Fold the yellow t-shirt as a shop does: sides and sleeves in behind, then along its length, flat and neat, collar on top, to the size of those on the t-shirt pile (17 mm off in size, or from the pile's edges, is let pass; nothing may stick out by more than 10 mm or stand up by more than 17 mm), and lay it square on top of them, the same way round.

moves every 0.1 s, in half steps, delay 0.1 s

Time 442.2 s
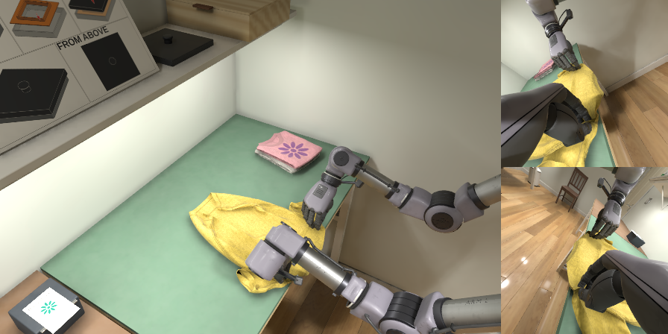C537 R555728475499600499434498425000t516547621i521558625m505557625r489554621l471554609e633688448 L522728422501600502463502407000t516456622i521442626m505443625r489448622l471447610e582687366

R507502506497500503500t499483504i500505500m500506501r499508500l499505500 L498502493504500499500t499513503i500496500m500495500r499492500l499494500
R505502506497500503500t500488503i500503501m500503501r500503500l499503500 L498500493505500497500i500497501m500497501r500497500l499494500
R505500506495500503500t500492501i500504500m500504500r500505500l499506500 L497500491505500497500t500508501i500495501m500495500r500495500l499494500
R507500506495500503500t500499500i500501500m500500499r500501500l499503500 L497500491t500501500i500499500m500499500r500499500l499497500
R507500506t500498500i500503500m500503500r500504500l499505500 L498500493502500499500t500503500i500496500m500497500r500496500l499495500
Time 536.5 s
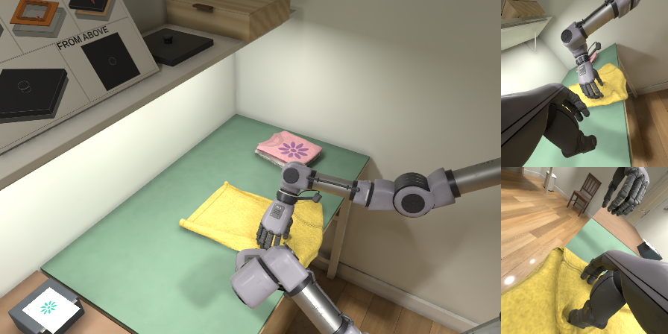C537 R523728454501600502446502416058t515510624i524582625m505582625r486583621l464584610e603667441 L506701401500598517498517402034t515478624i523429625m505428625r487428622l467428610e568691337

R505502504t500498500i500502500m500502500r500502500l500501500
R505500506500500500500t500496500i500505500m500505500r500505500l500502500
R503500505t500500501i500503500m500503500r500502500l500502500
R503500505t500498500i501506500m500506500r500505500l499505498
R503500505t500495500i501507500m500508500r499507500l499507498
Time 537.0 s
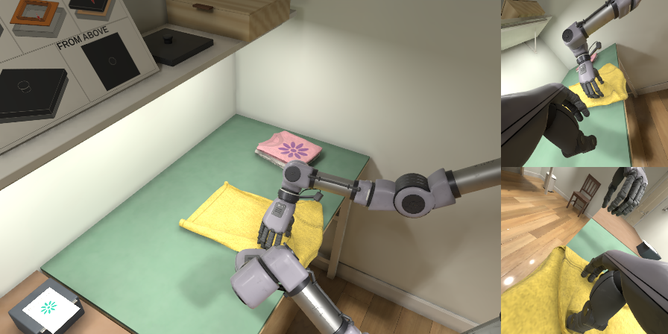C537 R524728455501600501446502416070t515503624i524588625m505588625r486588622l463588610e604668442 L506701401500598517498517402034t515478624i523429625m505428625r487428622l467428610e568691337

Rt500491500i501510500m500510500r499510500
Rt500489500i501511500m500511500r499509500l498511495
Rt500489499i501511499m500511500r499511500
Rm500508500r499508500
R502500501m500505500l499506497
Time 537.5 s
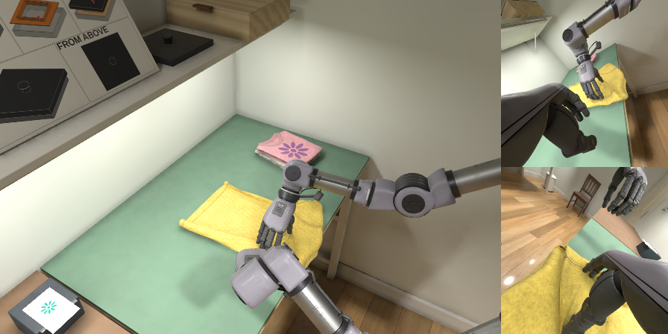C537 R524728456501600501446502416096t515491624i526603625m505602625r484601622l462595607e604668442 L506701401500598517498517402034t515478624i523429625m505428625r487428622l467428610e568691337

Rm500503500l499506497
R502498501493500504500m500501500
R503492503487500509500
R506490508485500510500
R509490513485500510500
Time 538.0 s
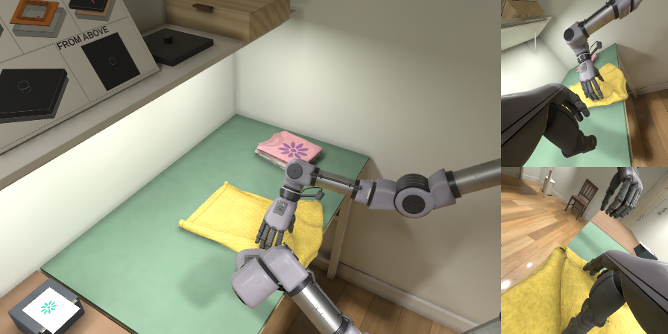C537 R525727456498600497446496416096t515488623i526605624m505607626r484606622l461601604e606670443 L506701401500598517498517402034t515478624i523429625m505428625r487428622l467428610e568691337

R511492518487500509500
R513490520490500505500
R511488520493500504500
R509484517
R509476513
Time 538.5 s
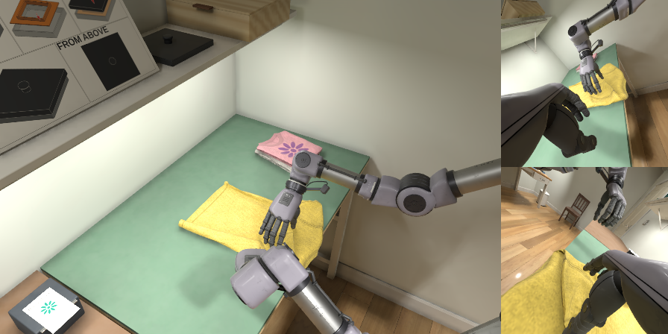C537 R527724460491599486447483417096t515488623i526606624m505607625r484606622l461601604e610673449 L506701401500598517498517402034t515478624i523429625m505428625r487428622l467428610e568691337

R506468508
R503480503
hold
R500500500
hold
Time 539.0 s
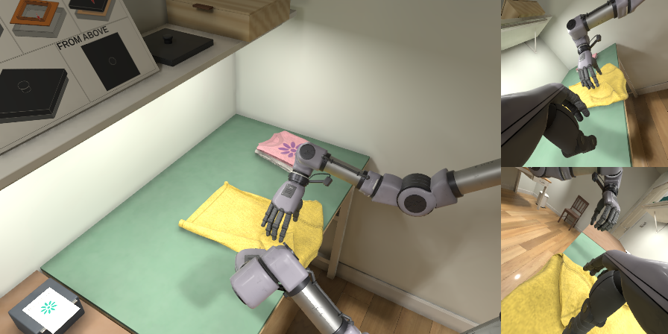C537 R529719462491599486447483417096t515488623i526606624m505607625r484606622l461601604e611674449 L506701401500598517498517402034t515478624i523429625m505428625r487428622l467428610e568691337

hold
hold
R502498501
R503496503t500501501i500499501m500498500r500499500
R504492507500502500500
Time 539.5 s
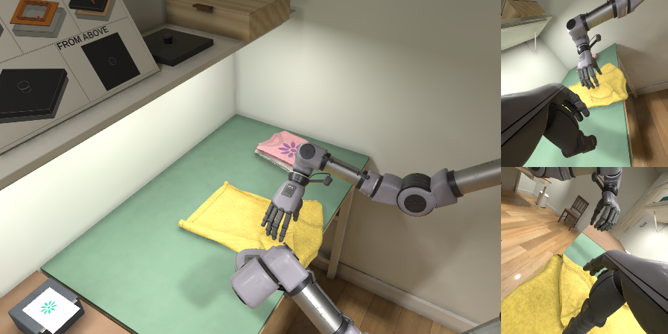C537 R529719462491599486447483417096t515488623i526605624m505606625r484606622l461601604e611674449 L506701401500598517498517402034t515478624i523429625m505428625r487428622l467428610e568691337

R507488511500504500500t500503501r500498500l500499501
R511484514500504500500t500504501i500497501r500498500
R514482517502506499500t500504501i500496501m500499500
R515480521502506499500m500495500r500496500l500498501
R516482524501506498500t500505501i500496501m500498500r501494500l501496502
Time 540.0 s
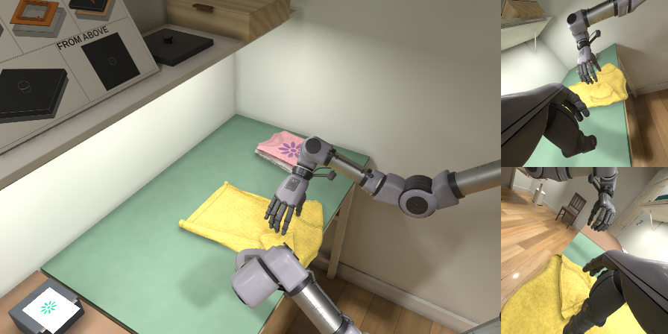C537 R531715466491599487443484419095t515493624i525601626m505604625r484603622l461599605e613676450 L506701401500598517498517402034t515478624i523429625m505428625r487428622l467428610e568691337

R517486526501506498500t500501500i500499500r500499500l500501499
R519490527502506499500t500504500i500496500m500498500r500498500l500501500
R519494528503504497500t500503500m500496500r500496500l500499501
R519498528503504497500t500504500i500497500m500494500l501496502
R520500531502504499500t500504500i500497500r500495500l501494503
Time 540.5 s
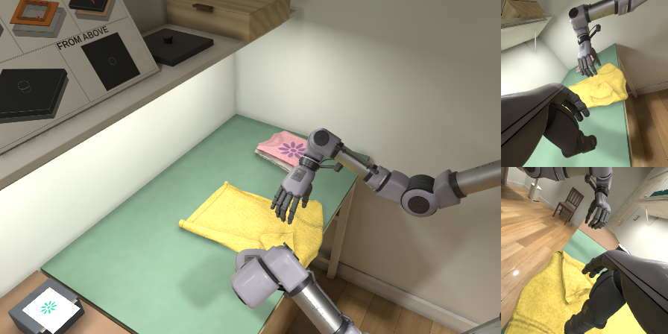C537 R536712473492599489439487422085t515498625i525596626m505599625r485597622l461598605e616678453 L506701401500598517498517402034t515478624i523429625m505428625r487428622l467428610e568691337

R522502532502504499500i500497500m500494500r500495500
R524500532503506497500t500503500i500497500r500495500l501497501
R523500534t499503500i500496500m500494500r500495500l501496502
R523500534502504499500t499504500m500495500r500495500
R525502537503504497500t500505500i500496500m500494500r500495500l501496501
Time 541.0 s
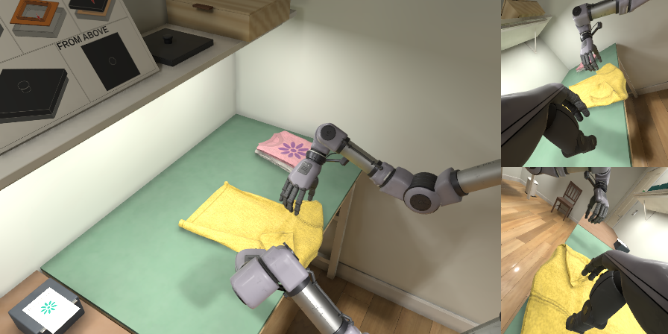C537 R542712482493599492436489424074t515503625i525591626m505591625r485590622l463590609e620680458 L506701401500598517498517402034t515478624i523429625m505428625r487428622l467428610e568691337

R525502537503504497500t500507500i499494500m500495500r500495500l501496500
R524502538503504497500t500504500i499491500m500494500r500495500l501495500
R525504541503504497500t500506500i499490500m500495500r500495500l501495499
R527504541i499492500m500495500r500495500l501496498
R527504537502502499500t500507500i500496500m500495500r500495500
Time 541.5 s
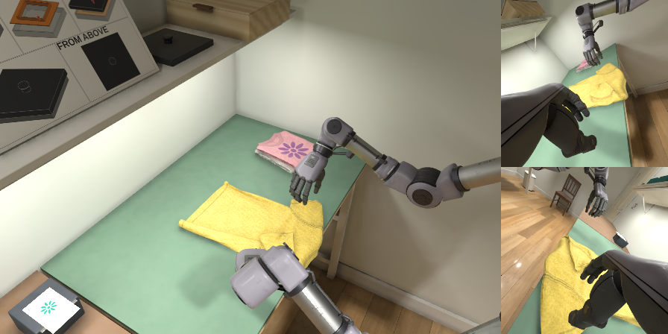C537 R549713493496600495433493426056t515510625i523580626m505583625r486582622l465579611e625680464 L506701401500598517498517402034t515478624i523429625m505428625r487428622l467428610e568691337

R523504534503502497500t500504500i500495500m500495500r500495500l500501499
R521504529503502497500t500503500m500495500r500495500l500498500
R515502525t500504500i500496500m500495500r500495500l501496500 L500500500
R511502518t500504500m500495500
R505502510t500505500
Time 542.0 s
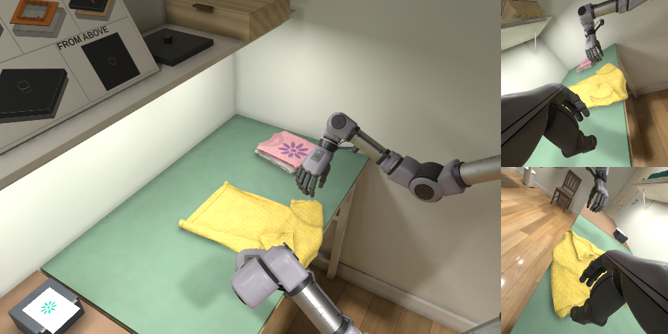C537 R555714501497600497432496427043t515517625i523574626m505575625r487574622l466575609e628680469 L506701401500598517498517402034t515478624i523429625m505428625r487428622l467428610e568692337

Rt500506499i500496499m500498499
Rt500502500i500500499m500499500
hold
Rt500499500i500502500
hold
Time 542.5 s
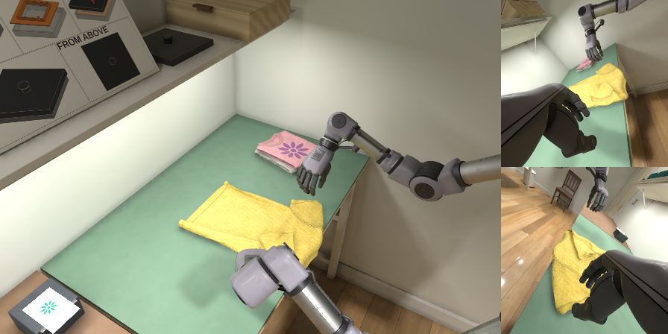C537 R555714502497600497432496427037t515521624i523573625m505572625r487573622l466574609e629680470 L506701401500598517498517402034t515478624i523429625m505428625r487428622l467428610e568692337

R500502500
R502506501
R502514501501500498500
R500520500
R498526499m500501500
R499528502502500501500
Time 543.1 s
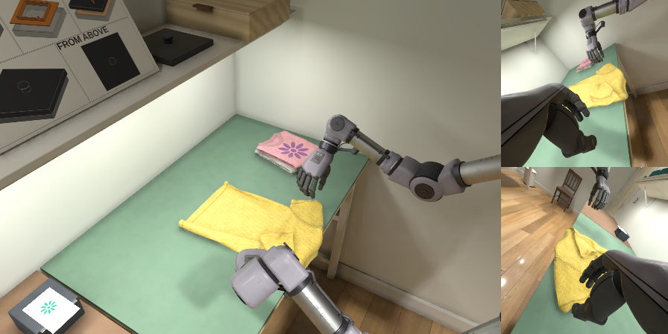C537 R555717502498600497432497427037t515521624i523573625m505572625r487573622l466574609e629680470 L506701401500598517498517402034t515478624i523429625m505428625r487428622l467428610e568692337

R502530501
R500530500
R500530500501500498500
R499528502
R499526502
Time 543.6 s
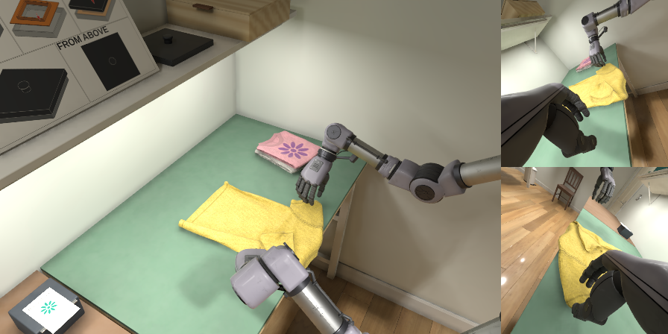C537 R556725502499600498432498427037t515521624i523573625m505573625r487573622l466574609e629680469 L506701401500598517498517402034t515478624i523429625m505428625r487428622l467428610e568692337

R500522500502500501500
R500514500
R500510500
hold
hold
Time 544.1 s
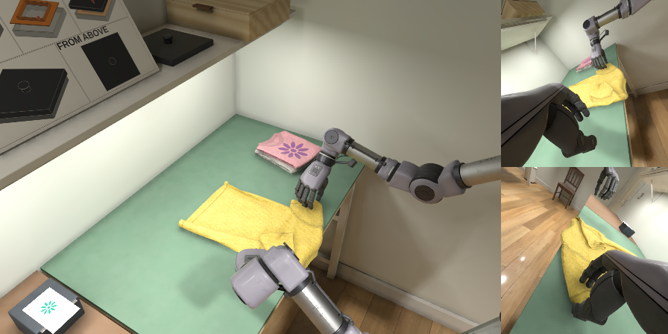C537 R555729502498600499432498427037t515521624i523573625m505573625r487573622l466574609e628680468 L506701401500598517498517402034t515478624i523429625m505428625r487428622l467428610e568692337

Rt500501500i500499500m500498500r500498500l500498500
Rt500503500m500499500r500496500l501496500
R500502500501502498500t500510499i500496500m500498500r500495500l501495500
Rt501516497i499493499m500496499
Rt501515497i499492499m500495499r500497500l501497500
Ri499493499m500495499r500496500l501497500
Rt500503500m500496500r500496500l501496500
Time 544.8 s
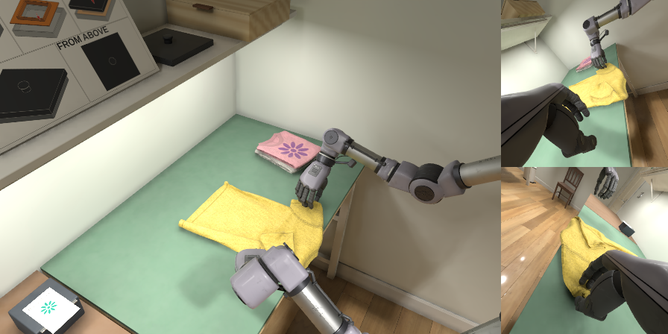C537 R555729502499600499431498427019t516534622i522568625m505570625r487568622l467568609e628680468 L506701401500598517498517402034t515478624i523429625m505428625r487428622l467428610e568692337

Rm500497500r500496500l501496500
R502502501t500499501m500497500r500497500
Rt500501500i500498500m500496500r500497500l501497500
Ri500497500r500497500
Rt500504499i500496500m500496500
Rt500508498i499494499m500495499r500498500l500498500
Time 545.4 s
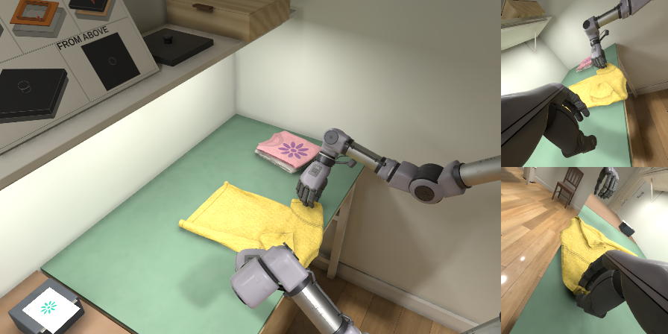C537 R555729502499600499431498428012t516538622i522563624m505565625r488562622l469562609e628680468 L506701401500598517498517402034t515478624i523429625m505428625r487428622l467428610e568692337

Rt501511496i499493498m500494498r500498500
Rt501511495i499492497m500493498r500498500l501498500
Rt501511495i499491497m500494498r500498500l500498500
Rt502514494i499489497m500494499
Ri499489496m500495498r500499500
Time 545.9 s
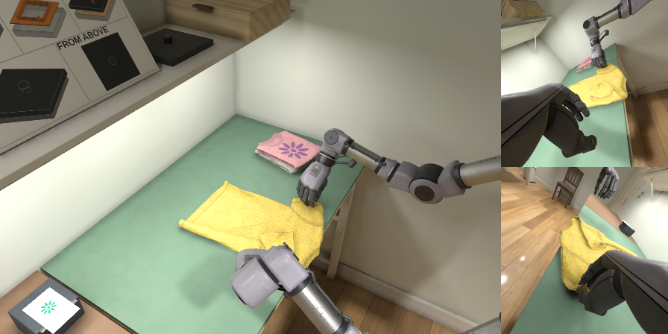C537 R555730502499600499431498428000t516545620i522559624m505560624r488558622l469559609e628680468 L506701401500598517498517402034t515478624i523429625m505428625r487428622l467428610e568692337

Rt502515493i499488496m500494498r500498500l500498500
Rt503516493i499487496m500493498r500498500l501498500
Ri499487495r500498500
Ri499486495r500498500l500498500
Rt503517492i499485495m500493498r500498500l500498500
hold
Rm500493497
Rt503518491i499485494m500492497r500498500l500498500
Rt503519491i499484494
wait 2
R502502501r500499500
R502498501m500491497
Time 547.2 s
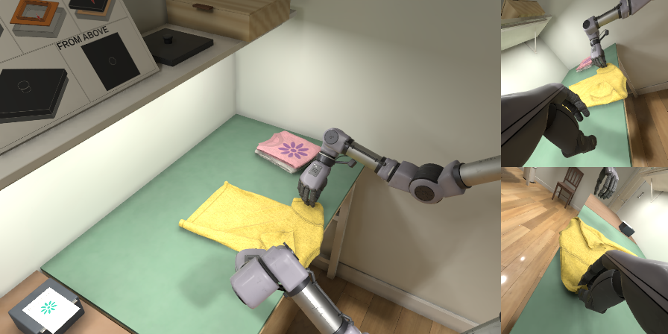C537 R555729502499600499431498428000t515546621i521559625m505558625r489553622l471554609e628680468 L506701401500598517498517402034t515478624i523429625m505428625r487428622l467428610e568692337

R500494500500498500500
R499490498t503520490m500492496l500499500
R495482494500498500500i499483493m500492496
R493480489500498500500
R489478486499496502500
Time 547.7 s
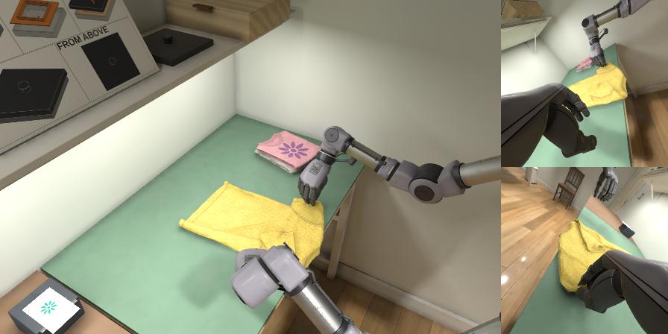C537 R555726501499600499432498427000t515546621i521559625m505556625r489552622l471553609e628680468 L506701401500598517498517402034t515478624i523429625m505428625r487428622l467428610e568692337

R490478485498496501500
R489480482498498501500
R487484480497498503500
R488488478495496503500
R487490480495496503500
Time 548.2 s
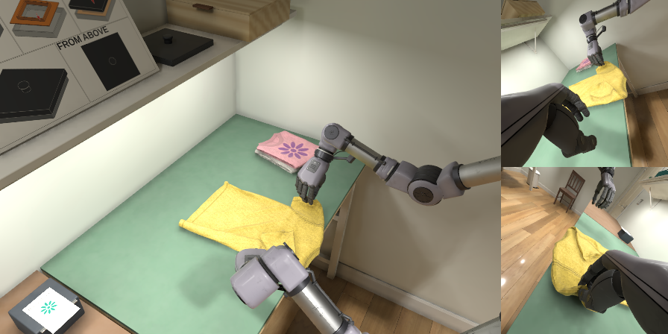C537 R552721497497600497434496425000t515546621i521559625m505556625r489552622l471553609e626680466 L506701401500598517498517402034t515478624i523429625m505428625r487428622l467428610e568692337

R485492479497498503500
R484492476497498503500
R485496475495496503500
R486498477497496503500
R485498479497496503500
